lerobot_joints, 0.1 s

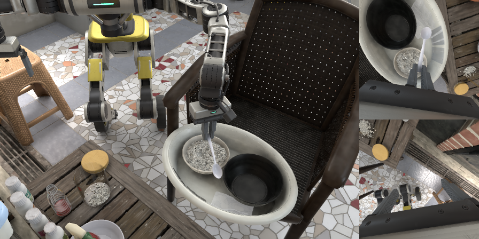R joints 96 71 -78 119 -79 104 -130, 360 -297 750, 0 0 -100, 0 -100 0, 110. L joints 94 37 -100 52 96 -81 -151, 602 331 655, 9 0 -100, 24 -97 2, 10. Torso joints 112. Camera 1178 199 1311, -70 5 -71, 8 100 0
{"right_j1.pos": 96.3, "right_j2.pos": 70.7, "right_j3.pos": -78.2, "right_j4.pos": 118.8, "right_j5.pos": -79.3, "right_j6.pos": 104.4, "right_j7.pos": -130.3, "right_grip.pos": 100, "left_j1.pos": 94.2, "left_j2.pos": 36.7, "left_j3.pos": -100.4, "left_j4.pos": 52.1, "left_j5.pos": 96.0, "left_j6.pos": -80.8, "left_j7.pos": -151.2, "left_grip.pos": 9, "t1.pos": 112.3}

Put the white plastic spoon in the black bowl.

{"right_j1.pos": 96.5, "right_j2.pos": 70.6, "right_j3.pos": -78.1, "right_j4.pos": 118.7, "right_j5.pos": -79.2, "right_j6.pos": 104.6, "right_j7.pos": -130.3, "right_grip.pos": 100, "left_j1.pos": 95.3, "left_j2.pos": 36.6, "left_j3.pos": -104.7, "left_j4.pos": 47.4, "left_j5.pos": 93.8, "left_j6.pos": -79.3, "left_j7.pos": -155.2, "left_grip.pos": 0, "t1.pos": 110.8}
